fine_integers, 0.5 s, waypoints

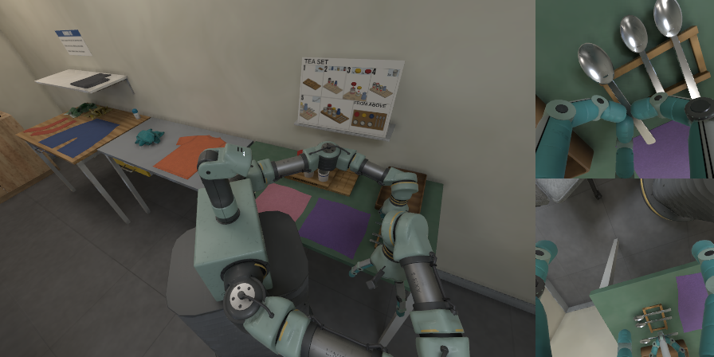R 410 -192 197, 0 0 -100, 0 100 0, 142, tips 0 -82 147, 71 41 147, -71 41 147. L 615 67 42, 0 0 -100, -66 -75 0, 5, tips 0 16 132, 7 -3 132, -7 -4 132. Base. Camera 120 -455 892, 5 75 -66, 98 -18 -13
40995,-19218,19659,3,-31393,-15,14210,0,-8182,14668,7070,4081,14674,-7069,4079,14675,61510,6682,4176,29391,-11077,-19,478,0,1562,13209,660,-345,13237,-701,-407,13228,0,0,0

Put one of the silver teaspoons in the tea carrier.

40995,-19225,19656,4,-31397,13,14210,0,-8180,14669,7067,4080,14675,-7068,4079,14675,60849,8996,6371,30075,-9017,-18,0,0,1232,13031,258,-94,12958,-304,-134,12947,2,-5,3
